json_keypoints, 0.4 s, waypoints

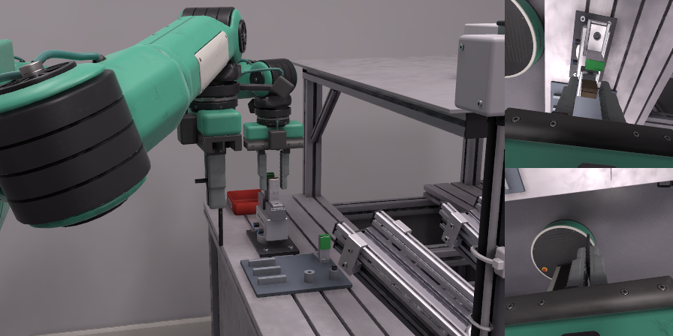R 431 -274 231, 0 -1 -100, 3 -100 1, 5. L 616 100 135, 0 0 -100, 100 -5 0, 30. Base. Camera 288 -1053 473, 23 94 -25, 97 -24 -1
{"right": {"points": [430.5, -273.4, 350.8, 430.4, -261.9, 230.7, 431.1, -286.5, 230.9]}, "left": {"points": [615.8, 99.8, 254.8, 640.7, 98.6, 134.7, 590.5, 101.1, 134.8]}, "base": [0.0, 0.0, 0.000]}

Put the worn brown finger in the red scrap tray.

{"right": {"points": [430.4, -273.6, 351.4, 430.5, -264.3, 231.4, 431.1, -284.3, 231.5]}, "left": {"points": [615.5, 100.0, 250.5, 625.5, 99.5, 130.5, 605.3, 100.4, 130.5]}}
